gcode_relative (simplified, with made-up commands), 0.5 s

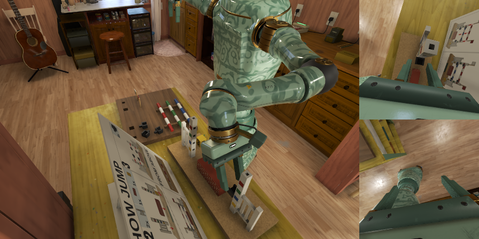R 337 -237 286, 0 0 -100, 0 -100 0, 110. L 466 641 120, -8 42 -90, 98 18 0, 38. Base. Camera 675 860 559, -24 -72 -65, -95 32 -1

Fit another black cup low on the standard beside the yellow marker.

T2 G91 G1 X-29.7 Y-83.5 Z33.9 A0.0 B-0.2 C-16.0 S39.6
